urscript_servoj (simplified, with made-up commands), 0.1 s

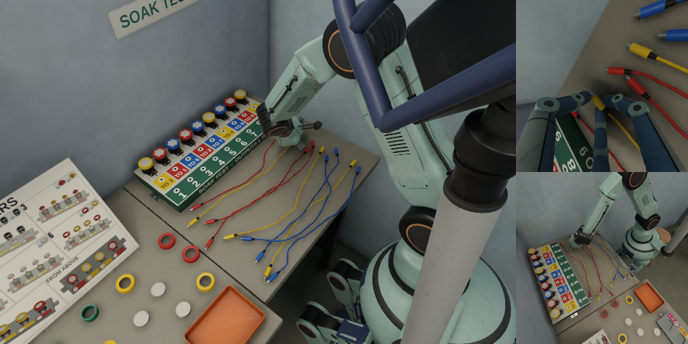R joints 5 23 117 -66 40 -46, 425 -190 20, 9 -61 -79, -9 78 -62, 17, tips 0 -26 146, 10 5 147, -11 4 148. Torso joints 169. Base. Camera -1 489 781, 43 -49 -76, -77 -64 -3
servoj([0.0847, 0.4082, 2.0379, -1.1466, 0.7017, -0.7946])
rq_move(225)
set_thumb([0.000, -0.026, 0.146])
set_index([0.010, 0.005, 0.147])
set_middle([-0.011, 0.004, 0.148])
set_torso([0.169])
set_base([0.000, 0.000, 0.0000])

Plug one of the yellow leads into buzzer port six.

servoj([0.0127, 0.4624, 2.0526, -1.3236, 0.8504, -0.5729])
rq_move(252)
set_thumb([0.000, -0.023, 0.145])
set_index([0.007, 0.004, 0.146])
set_middle([-0.007, 0.004, 0.146])
